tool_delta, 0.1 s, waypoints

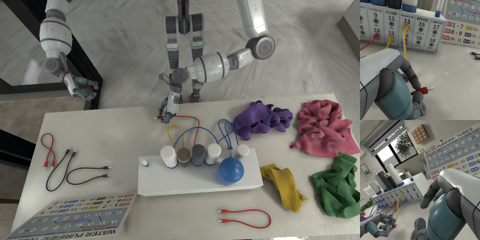R -463 788 546, 90 42 -3, 5 -17 -98, 11, tips 24 36 133, 26 81 135, 8 54 93. L -157 937 467, -63 74 -22, -33 0 94, 0, tips 24 -49 133, 27 -78 135, 9 -54 84. Base. Camera 970, -5 90 43, 100 5 0

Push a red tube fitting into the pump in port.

R499500500500499500501t500499501i500501500m500500500 L506517480503501498500t502489494i502511495m500500500 B500500500
